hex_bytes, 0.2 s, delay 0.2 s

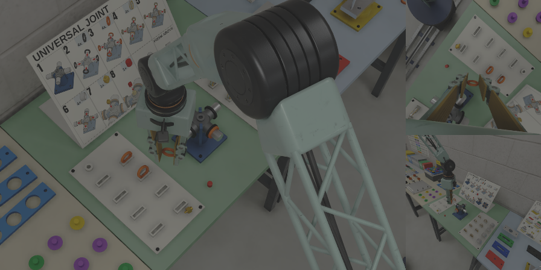R -47 1258 698, 0 100 -1, -98 0 20, 35. Base. Camera 1359, 3 86 51, 100 -3 0

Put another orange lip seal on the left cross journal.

7647EB7F1803800A0CD99800800800
